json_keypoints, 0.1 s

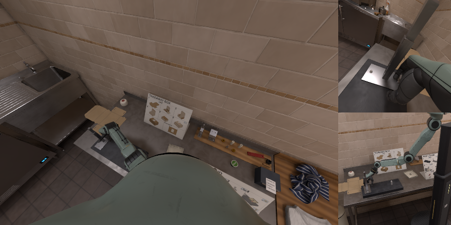R 452 569 67, -15 8 -99, 52 85 -1, 26, tips 19 25 149, 20 86 150, 8 53 89, -13 48 80. Base. Head 6 53. Camera 103 8 963, 60 6 -80, 10 -100 0
{"arm": {"points": [470.0, 559.2, 185.4, 439.9, 549.6, 67.4, 463.7, 588.5, 67.0], "thumb": [19.2, 24.6, 148.7], "index": [19.9, 85.9, 149.9], "middle": [8.3, 52.7, 89.1], "ring": [-13.3, 48.4, 79.7]}, "base": [0.0, 0.0, 0.000], "head": [0.100, 0.925]}

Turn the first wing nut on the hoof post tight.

{"arm": {"points": [479.5, 560.1, 185.3, 449.6, 550.3, 67.2, 474.0, 590.1, 66.9], "thumb": [19.3, 24.1, 148.8], "index": [18.8, 87.5, 150.0], "middle": [8.3, 52.7, 89.2], "ring": [-13.3, 48.4, 79.2]}, "base": [-0.1, 0.0, 0.001]}
